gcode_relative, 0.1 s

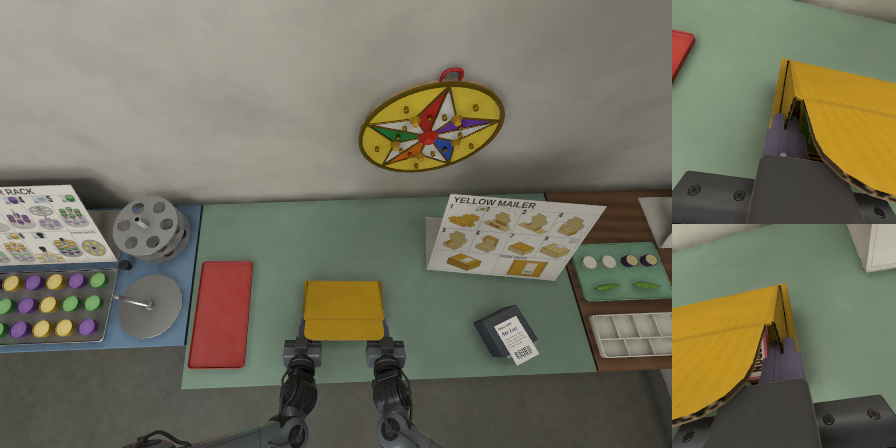R 285 -127 109, 81 0 -59, -2 -100 -2, 2. L 286 85 108, 81 0 -59, 1 -100 2, 2. Base. Head 0 69. Camera 216 0 1065, 36 0 -93, 0 -100 0

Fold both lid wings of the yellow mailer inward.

T1 G91 G1 X-0.2 Y0.0 Z-1.0 A0.1 B-0.2 C0.2 S0.0
T2 G91 G1 X-0.3 Y0.1 Z-0.6 A-0.1 B-0.4 C0.0 S0.0
